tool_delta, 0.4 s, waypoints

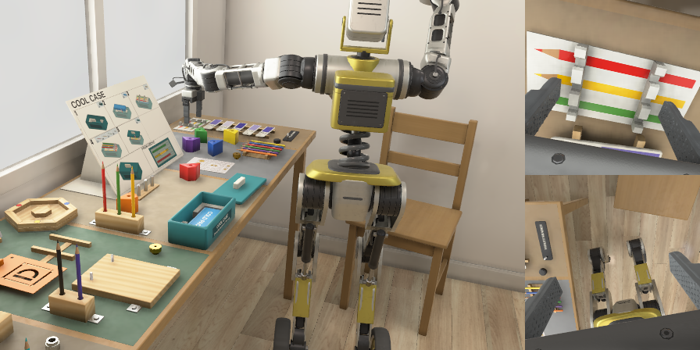R 404 256 2131, 0 100 0, 100 0 -9, 110. L -249 621 2208, 0 100 0, 33 0 94, 100. Base. Camera 654, 2 36 93, 100 -6 0

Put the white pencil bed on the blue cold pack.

R500500500 L500500514500500499500 B500500500
